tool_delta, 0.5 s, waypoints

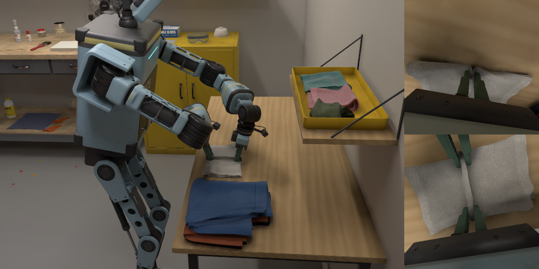R 3 897 1589, 35 94 -4, -13 0 -99, 13. L 113 897 1570, -24 97 2, -13 -1 -99, 11. Base. Camera 1717, -2 45 89, 100 4 0

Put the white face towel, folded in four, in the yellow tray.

R510500473500500499494 L493498472500500499494 B500500500
